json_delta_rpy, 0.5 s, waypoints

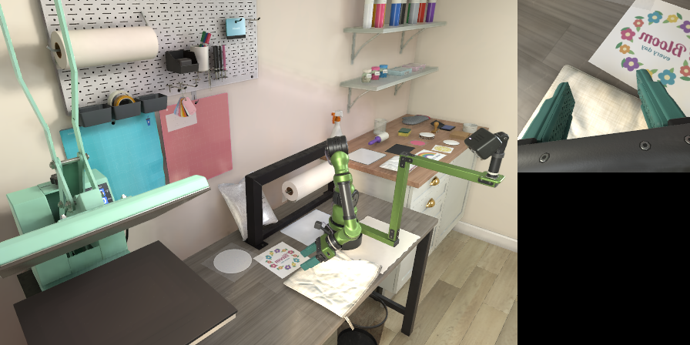R 310 31 835, 48 -59 -65, -77 -63 0, 70. Camera 1216 735 1721, -63 -66 -41, -71 70 -2

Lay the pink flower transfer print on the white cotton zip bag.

{"arm": {"position": {"x": 62.0, "y": -58.7, "z": -1.7}, "rotation": {"roll": 0.3, "pitch": -0.2, "yaw": 3.1}}}
